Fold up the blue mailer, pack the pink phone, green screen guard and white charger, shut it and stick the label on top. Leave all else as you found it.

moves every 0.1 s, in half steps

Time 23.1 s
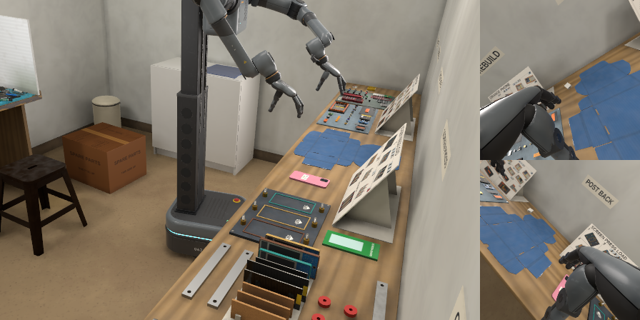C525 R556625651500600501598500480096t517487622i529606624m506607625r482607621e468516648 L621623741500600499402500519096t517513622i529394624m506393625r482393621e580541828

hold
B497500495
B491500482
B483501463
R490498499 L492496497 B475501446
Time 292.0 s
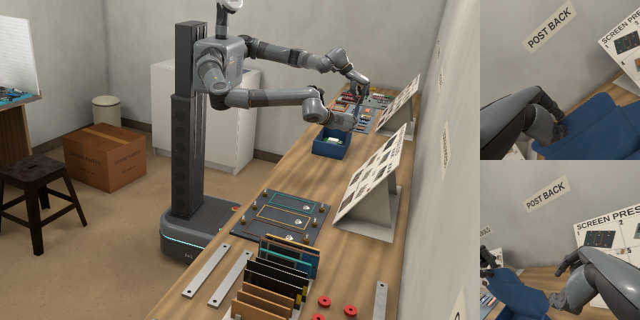C525 R616629635534550580592499462018t517522623i526570625m506544575r487540567e491608631 L643619689519598492409521537000t516464623i524448625m506456574r487460566e583598787

L491514505485502466500m500500497r500500497
L487518506485502466500m500500497r500500497
L487524506485500466500m500500497r500500497
L487530506485500466500m500500497r500500497
L489534506487500467500e492538531
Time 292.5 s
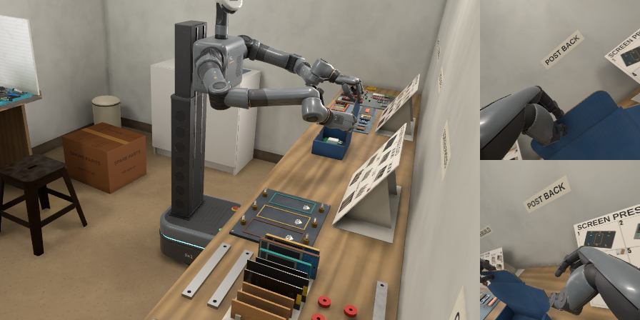C525 R616628635534550580592499462018t517522623i526570625m506544575r487540567e491608631 L641620691549584479422554532000t516461623i524447625m506456569r487460561e582608797

L490538503487500467500t502491497m500500497r500500497e492536525
L490544503487502467500t502490497m500500497
L492550503487502465500
L492552503487500465500t502493498m500500497r500499498
L494554503487500467500
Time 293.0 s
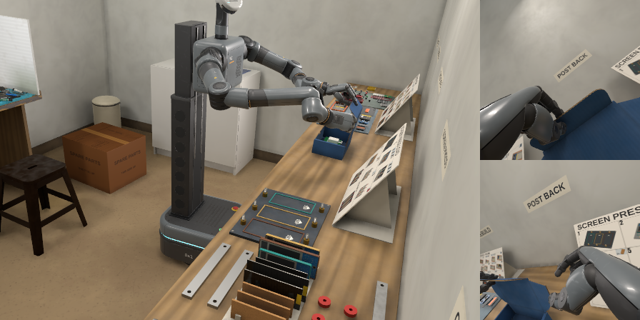C525 R616629635534550580592499462018t517522623i526570625m506544575r487540567e491608631 L638625692573561469444580522000t517458622i524444626m506456565r487459558e580617802

L498554500487500467500e486530500
L500552500488502469500t501493497m500499499r500498499e490522487
L500536500493502481500
L502520498
hold
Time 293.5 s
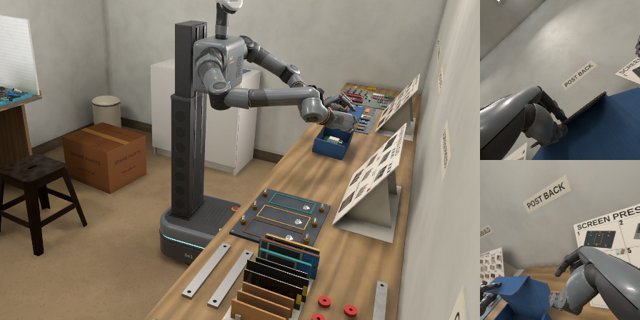C525 R616629635534550580592499462018t517522623i526570625m506544575r487540567e491608631 L638632692585540464463592515000t517462623i524445626m506455563r486457556e577622801

hold
L498494500506500515500t501491497i499513495
L494478503512500529500t501497499i500504498
L492470503517500534500t500501500i500499500
L492468503517500534500
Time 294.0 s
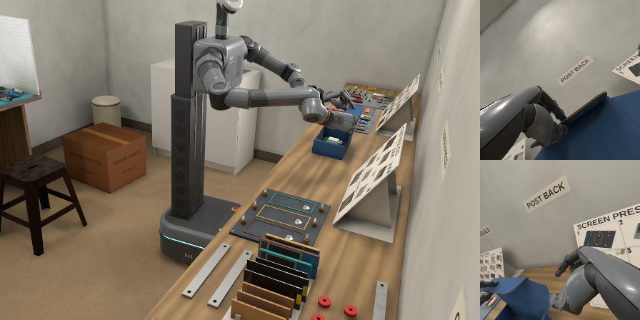C525 R616629635534550580592499462018t517522623i526570625m506544575r487540567e491608631 L636628693577555467449583521000t517462623i524444626m506455563r486457556e578620803

L492474503512500529500t500501500i500498500
L492480503509500521500i500499500
L492486503506500515500t500504500i500496500
L492488503506500511500m500501504r500502504e506484499
L492492503505498509500t500510500i501492499m500500506r500503506e506484499
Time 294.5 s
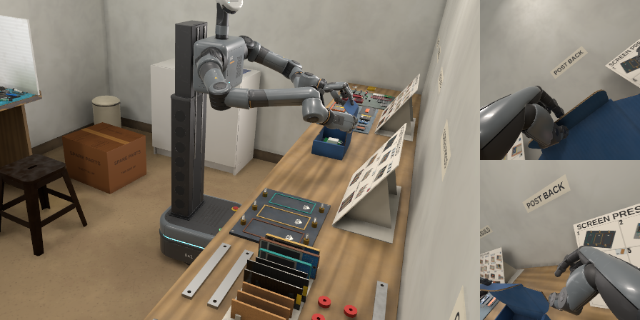C525 R616629635534550580592499462018t517522623i526570625m506544575r487540567e491608631 L634625693565571472435571527000t517465623i524441626m506455563r486457556e580616804

L491490505505498509500t500504500i500498499m500500506r500502507
L473474512504500512500t500508500i500495499m500500506r500501506
R500502502 L459460524504500512500t500509501i501492500m500500505r500500504
R506508513 L468464543498504516500t501508501m500501505r500500503
R512514525 L490474558491508523500t500504500
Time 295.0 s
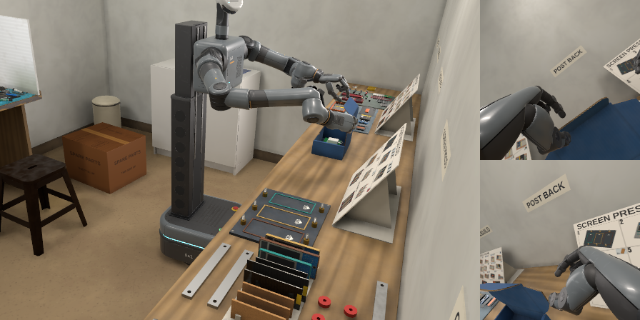C525 R617630636534550580592499462018t517522623i526570625m506544575r487540567e491608631 L626618699555579474427561530017t517477624i526431625m506456573r487460566e581613809

R518518530 L512488569486512528500e490490584
R518518530 L525496573482514529500
R511512519 L531498574482514529500
L531498574482514529500
L529498573482514529500
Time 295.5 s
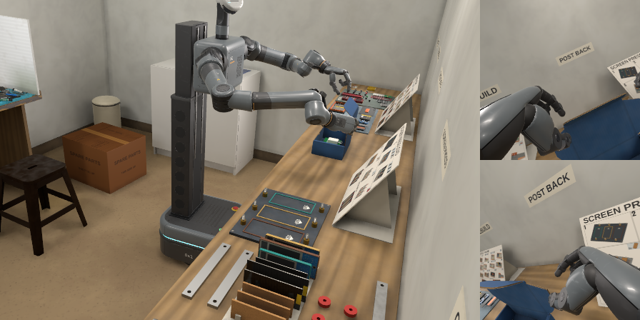C525 R620633642534550580592499462018t517522623i526570625m506544575r487540567e493610632 L631616718529585455416545531018t517478623i526429625m506457575r487460566e575611832

L528500571480514529500
L530502570480514531500e469464565
L534506566482514531500e473454554
L538510551482512529500
L542518537480510529500
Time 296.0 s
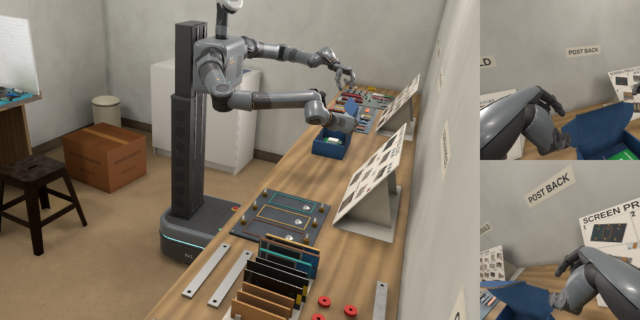C525 R620633641534550580592499462018t517522623i526570625m506544575r487540567e493610632 L638617733502580440411529536019t517478623i526429625m506457575r487460566e568602848

L548528522480508531500
L554536509480504531500
L559546492478502531500
L562550481478504531500
L561554477480504529500
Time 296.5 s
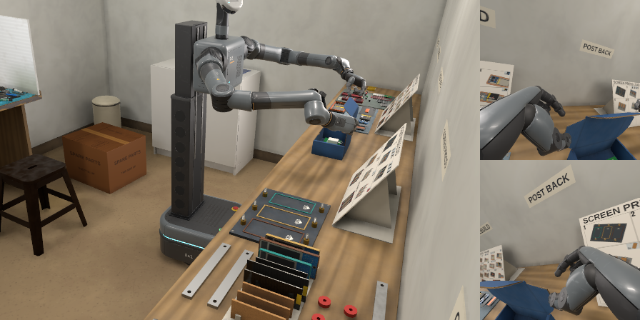C525 R620633641534550580592499461018t517522623i526570625m506544575r487540567e493610632 L653627735475561425408508538019t517478623i526429625m506457575r487460566e573607838

L555550478482502527500
L532532485488500518500
L510510497
hold
hold
